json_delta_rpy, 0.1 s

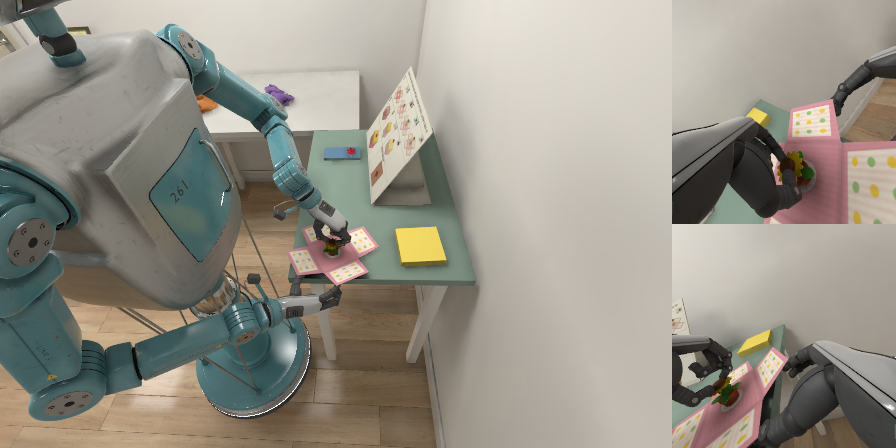R 338 -14 22, 21 88 -42, 97 -26 -5, 85, tips 15 -3 124, 21 97 125, 4 97 125. L 367 102 41, -1 -6 -100, -97 23 0, 8, tips 18 -30 107, 18 -61 109, 6 -44 65. Base. Camera 456 -419 715, -10 66 -75, 100 8 -6

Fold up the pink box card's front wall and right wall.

{"right": {"position": {"x": 0.3, "y": 1.5, "z": 0.9}, "grip": 0.89}, "left": {"position": {"x": -0.3, "y": -0.4, "z": -2.0}, "rotation": {"roll": 1.2, "pitch": 0.0, "yaw": 0.0}, "grip": 0.00}}
